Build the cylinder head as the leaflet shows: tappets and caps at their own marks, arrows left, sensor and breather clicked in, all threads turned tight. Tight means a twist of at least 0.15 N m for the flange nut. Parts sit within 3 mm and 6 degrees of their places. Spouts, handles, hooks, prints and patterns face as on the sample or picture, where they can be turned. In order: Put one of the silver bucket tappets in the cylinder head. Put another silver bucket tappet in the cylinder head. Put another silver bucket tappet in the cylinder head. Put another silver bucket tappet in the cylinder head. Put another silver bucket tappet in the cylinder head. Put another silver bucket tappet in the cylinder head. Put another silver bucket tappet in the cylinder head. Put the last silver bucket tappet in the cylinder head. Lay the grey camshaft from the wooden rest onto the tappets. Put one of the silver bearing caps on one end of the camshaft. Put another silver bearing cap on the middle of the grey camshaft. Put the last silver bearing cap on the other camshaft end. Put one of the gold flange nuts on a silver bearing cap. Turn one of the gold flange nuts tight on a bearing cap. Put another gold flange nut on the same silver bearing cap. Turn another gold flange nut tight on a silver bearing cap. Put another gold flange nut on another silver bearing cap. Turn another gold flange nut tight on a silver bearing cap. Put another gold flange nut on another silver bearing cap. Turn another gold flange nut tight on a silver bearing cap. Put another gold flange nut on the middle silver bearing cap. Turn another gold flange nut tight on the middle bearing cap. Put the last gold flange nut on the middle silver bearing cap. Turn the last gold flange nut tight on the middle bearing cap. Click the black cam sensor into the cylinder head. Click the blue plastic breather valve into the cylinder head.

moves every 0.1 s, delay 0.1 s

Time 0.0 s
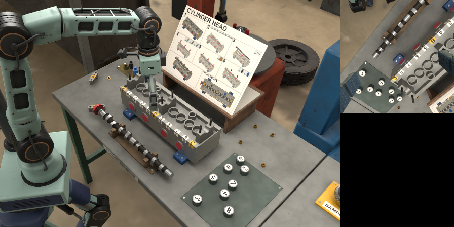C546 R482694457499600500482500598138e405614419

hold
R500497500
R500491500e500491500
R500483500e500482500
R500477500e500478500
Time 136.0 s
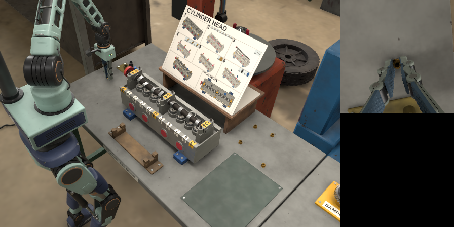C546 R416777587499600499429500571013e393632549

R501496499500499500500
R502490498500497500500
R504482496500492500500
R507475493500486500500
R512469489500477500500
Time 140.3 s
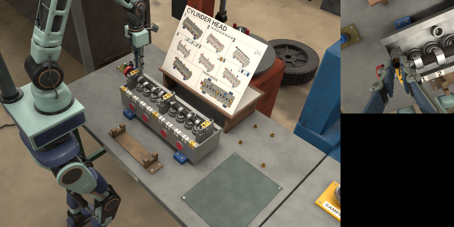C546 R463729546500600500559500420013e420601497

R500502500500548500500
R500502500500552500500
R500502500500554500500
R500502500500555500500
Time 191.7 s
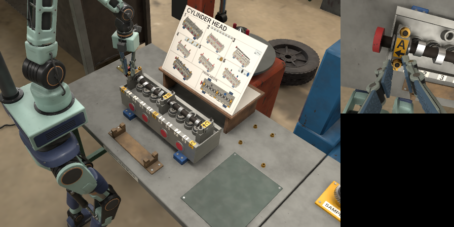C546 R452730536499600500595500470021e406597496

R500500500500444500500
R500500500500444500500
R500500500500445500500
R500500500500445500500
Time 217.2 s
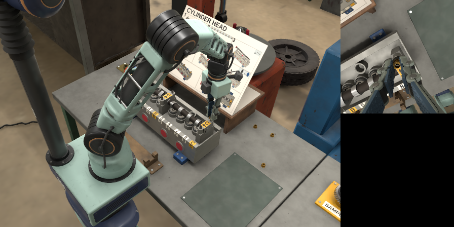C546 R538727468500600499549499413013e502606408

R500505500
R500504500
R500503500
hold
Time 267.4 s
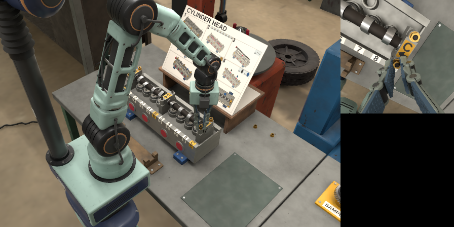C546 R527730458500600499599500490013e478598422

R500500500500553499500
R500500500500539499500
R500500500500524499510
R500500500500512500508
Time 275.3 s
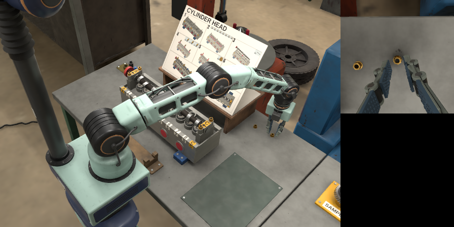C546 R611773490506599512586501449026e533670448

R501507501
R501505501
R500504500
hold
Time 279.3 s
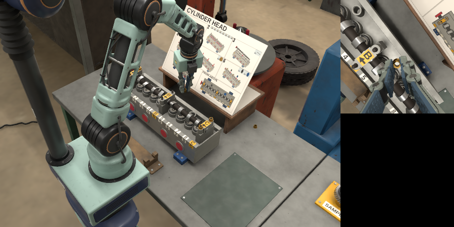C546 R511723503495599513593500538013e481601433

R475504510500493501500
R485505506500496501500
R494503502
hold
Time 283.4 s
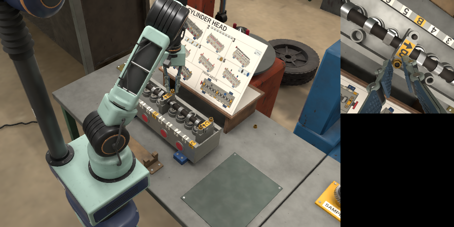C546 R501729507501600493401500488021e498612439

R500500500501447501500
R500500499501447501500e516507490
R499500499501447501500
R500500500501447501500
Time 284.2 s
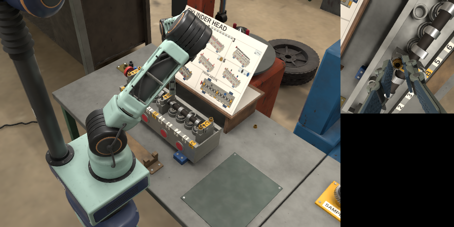C546 R501729507503600500514499401021e512618431

R501500500499450501500
R500500500499455501500
R500500500499465501500
R500501500500477500500
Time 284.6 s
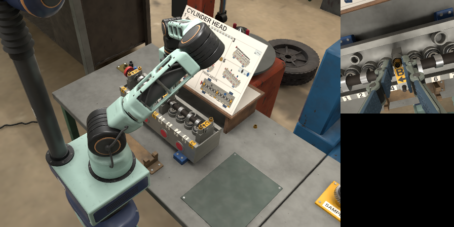C546 R501729507501600500575499434021e520625429

R499501500500488500479
R500500500500495500500e504505499
hold
R500500500
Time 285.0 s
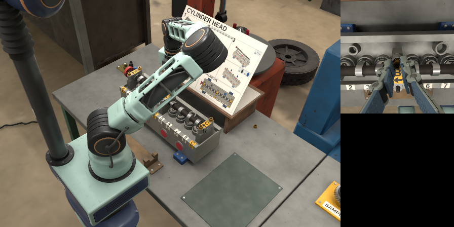C546 R501729507501600500585499447014e523628428

hold
hold
hold
hold
R500500500500519500500
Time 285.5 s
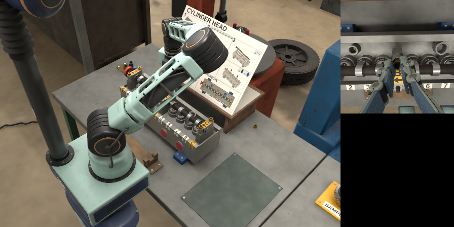C546 R501729507501600500585499447013e523629428

R500500500500539500500
R500500500500549500500
R500500500500551500500
R500500500500552500500e483485504
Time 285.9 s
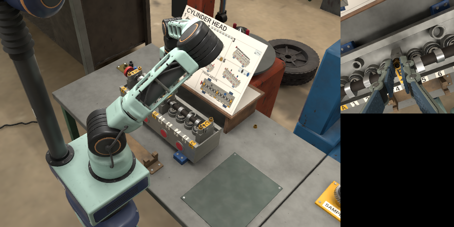C546 R501729507501600500552499414013e518623429

R500500500500553500500
R500500500500553500500
R500500501500553500500
R500500501500553500500
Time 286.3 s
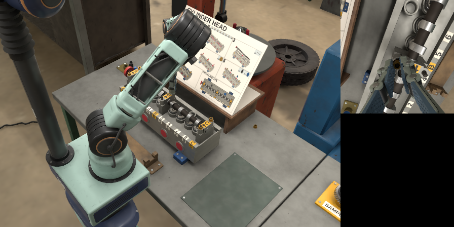C546 R501729507500600499475500403013e510617431

R500500501500553500500e483489506
R500500501500553500500
R500500501500553499500
R500500501500553499500
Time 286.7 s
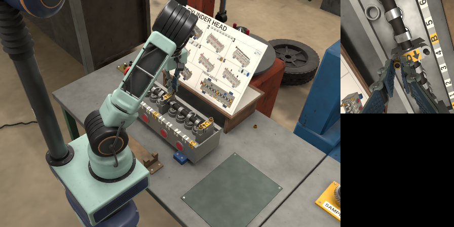C546 R501729507500600499419500442013e502612434

R500500501500553500500e485493505
R500500501501553500500
R500500501500553499500
R501500501500553499500
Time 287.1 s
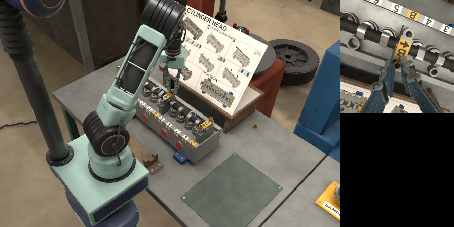C546 R501729507500600499402500517013e494608436

R501500501500553499500
R501500501500553499500e488497504
R501500501501554499500
R501500501501552499500
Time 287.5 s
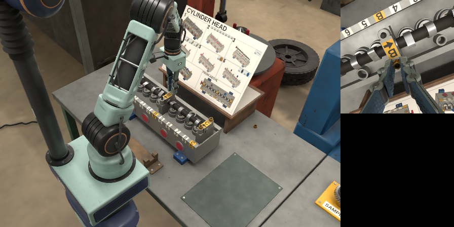C546 R501729507500600499452501588013e488606439

R501500501500552499500
R501500501500553499500
R501500501500554499500
R501500500500554499500
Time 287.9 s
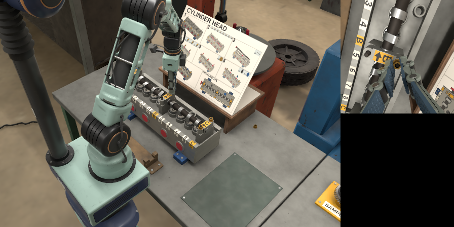C546 R501729507500600499528501596013e482605441

R501500500500553499500
R501500500500553499500e492499503
R501500500500553499500
R501500500501553499500
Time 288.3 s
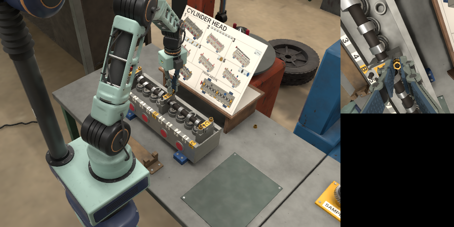C546 R501729507500600499584500555013e478605443

R501500500500551499500
R501500500500537499500e486499507
R501500500500522499510e485499506
R501500500500511499508
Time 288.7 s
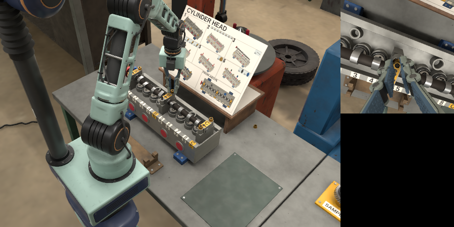C546 R501729507500600500598500478013e473604445

hold
hold
R499500500500496500500
R499500500500480500500e497500501
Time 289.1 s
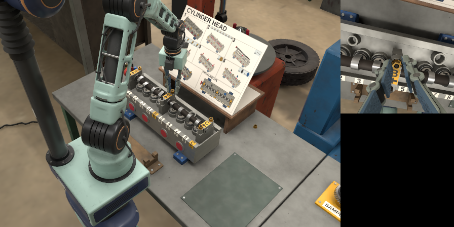C546 R501729507501600500595499468021e471604446

R500500499500462500500
R500500500499451500500
R500500500499447500500
R500500500499444500500
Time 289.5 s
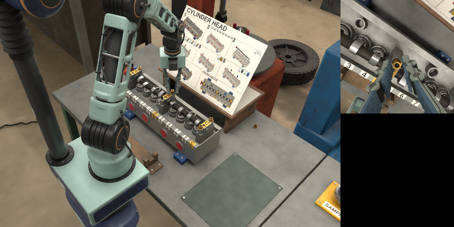C546 R501729507501600500599499516021e472604446

R500500500500444500500
R500500500500444501500
R500500500499445501500
R500500500499445500500
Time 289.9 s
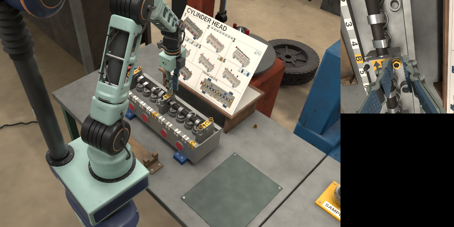C546 R501729507501600500563500578021e476604444

R500501500500444500500
R500501499500445500500
R500500500500445500500
R500499500499445500500
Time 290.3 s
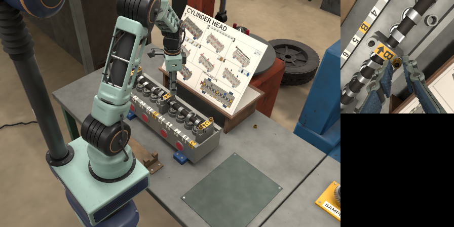C546 R501729507501600500475501597021e481605442

R500500500499445500500
R500500500500445501500
R500500500500444501500e517504493
R500500500500445500500
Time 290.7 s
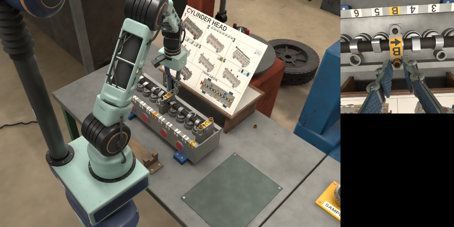C546 R501729507501600500412501547021e486606440

R500500500500445500500
R500500500499444500500
R500500500499445500500
R500500500500445500500
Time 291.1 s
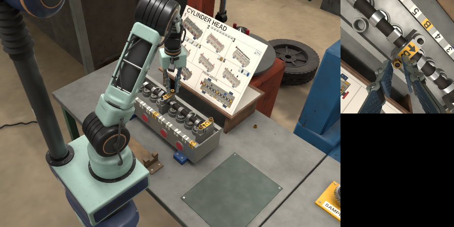C546 R501729507500600500403500477021e492608437

R500501500500445500500e519508493
R500500500500445500500
R500500500500445500500
R500500500500445500500
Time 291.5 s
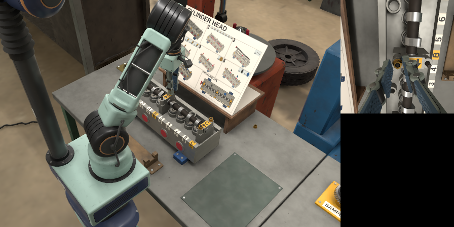C546 R501729507501600499451500413021e500611435

R500500500500445500500
R500500500500444500500
R500501500500445500500e523515494
R500501500500445500500
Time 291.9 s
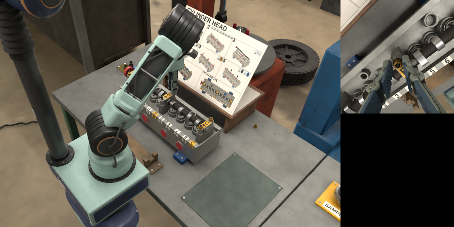C546 R501729507501600500541500409021e508615432

R500500500500447500500e524521494
R500500500500460500500
R500500500500477500500
R500500500500489500500
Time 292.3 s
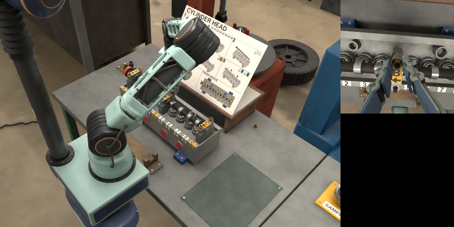C546 R501729507501600500592499460021e517623429

hold
R500500500
R500500500500501500479
hold
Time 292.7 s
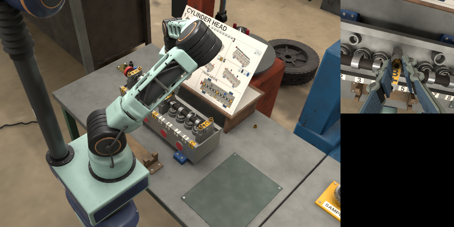C546 R501729507501600500595499469021e518624429

hold
R500500500
hold
hold
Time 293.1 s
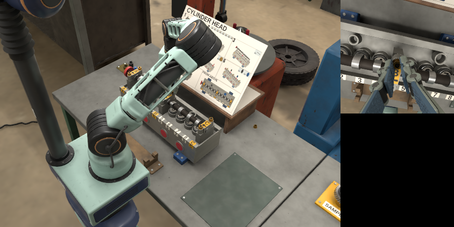C546 R501729507501600500595499469013e518624429

hold
hold
R500500500500519500500
R500500500500540500500
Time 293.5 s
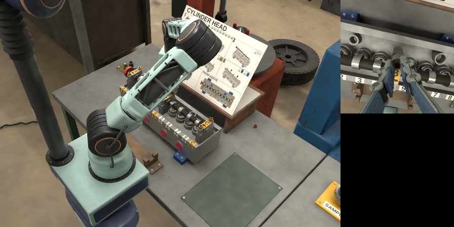C546 R501729507501600500595499469013e518624429

R500500500500550500500e484486505
R500500500500553500500
R500500500500555500500
R500500500500556500500
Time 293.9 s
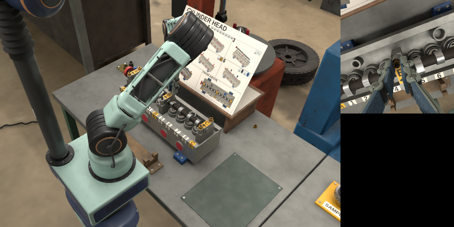C546 R501729507501600500563500422013e511618431

R500500500500555500500
R500500500500556500500
R500500501500556500500
R500500501500555500500e484493507
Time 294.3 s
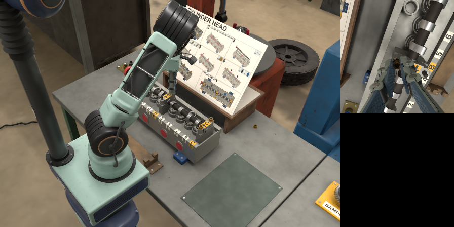C546 R501729507500600500474500403013e502612434

R500500501500555500500
R500500501500555500500
R500500501500555500500
R500500501500556500500
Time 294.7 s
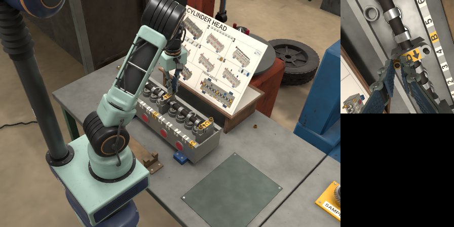C546 R501729507501600499411500454013e495609436

R500500501500555500500
R500500501500555500500
R501500501501556499500
R501500501501555499500e489497505
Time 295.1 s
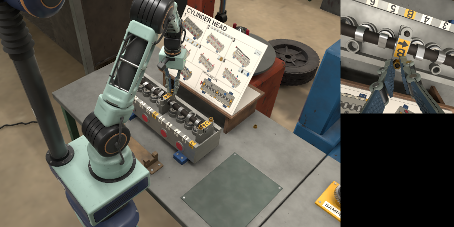C546 R501729507500600499406500534013e488606439

R501500501500555500500
R501500501500556500500
R501500501500556499500
R501500501501555499500
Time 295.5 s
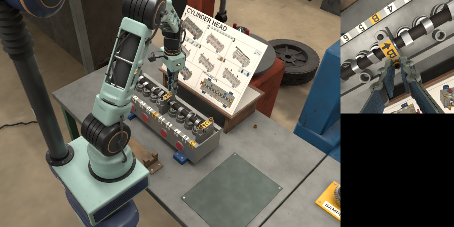C546 R501729507500600499462501593013e483605441

R501500501501555499500
R501500501500556499500
R501500500500556499500
R501500500501555499500
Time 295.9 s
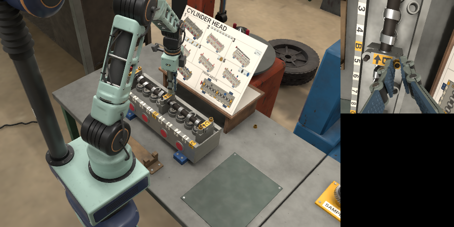C546 R501729507500600499543501590013e477605444

R501500500501555499500e491500503
R501500500500555499500
R501500500500556499500
R501500500500553499500
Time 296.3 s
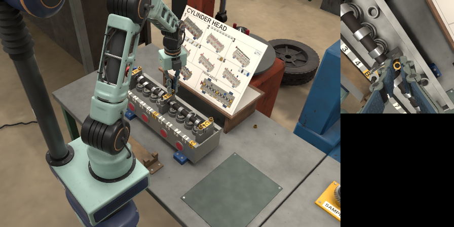C546 R501729507500600500592500540013e473605445

R501500500500539499500
R501500500500524499510
R500500500500511499508
hold
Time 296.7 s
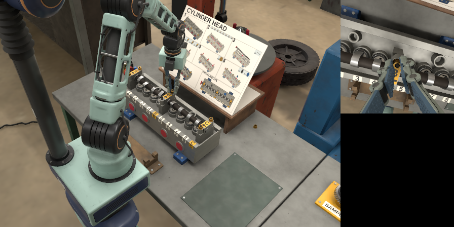C546 R501729507500600499597500474013e469605447

hold
R500500500500496500500
R500500500500480500500
R500500500500462500500
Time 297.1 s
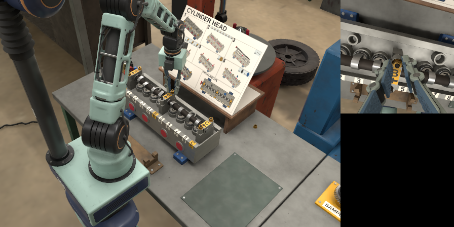C546 R501729507500600499596499471021e469605447

R500500499500452500500
R500500500499447500500
R500500500499445500500
R500501500499444500500
